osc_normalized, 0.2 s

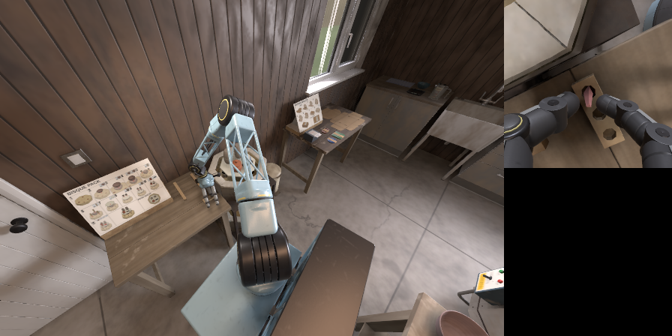R 645 -254 63, -11 -13 -98, -75 66 0, 18, tips 0 -22 176, 30 123 159, 0 19 178, -30 124 157. Base. Head -52 46. Camera -9 139 1031, 42 -55 -72, -79 -61 0

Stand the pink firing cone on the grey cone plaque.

[0.002, 0.006, -0.059, 0.000, 0.000, 0.000, 0.77, 0.000, 0.000, 0.000, 0.000, 0.000, 0.000, 0.000, 0.000, 0.000, 0.000, 0.000, 0.000, 0.000, 0.000, 0.000, 0.000, 0.000]
